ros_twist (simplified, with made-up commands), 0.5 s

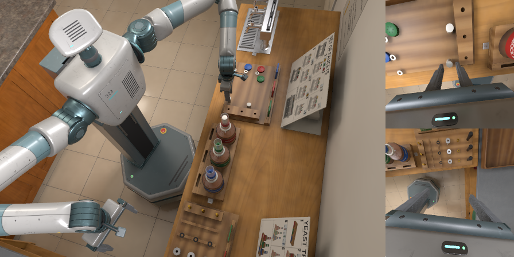R 427 -430 383, 0 0 -100, 0 -100 0, 128. L 395 372 76, 0 0 -100, 26 -97 0, 39. Base. Camera 819 -334 1345, -34 31 -89, 84 52 -14

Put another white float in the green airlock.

right_twist: {linear: {x: 0.000, y: 0.000, z: 0.000}, angular: {x: 0.00, y: 0.00, z: 0.00}}
right_gripper: {position: 0.128}
left_twist: {linear: {x: -0.001, y: 0.001, z: -0.041}, angular: {x: 0.00, y: 0.00, z: 0.00}}
left_gripper: {position: 0.039}
cmd_vel: {linear: {x: 0.000, y: 0.000}, angular: {z: 0.000}}
